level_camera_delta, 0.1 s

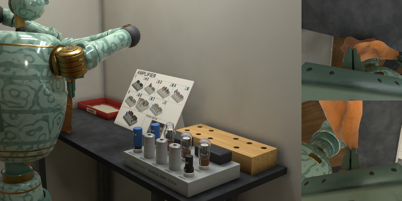R -357 424 1848, 0 100 1, 78 -1 63, 2. L -461 390 1992, 1 100 -1, 63 -1 -78, 2. Base. Camera 624, 0 24 97, 100 0 0

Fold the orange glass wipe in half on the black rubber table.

R506514505500500500502 L508515506500500500501 B500500500
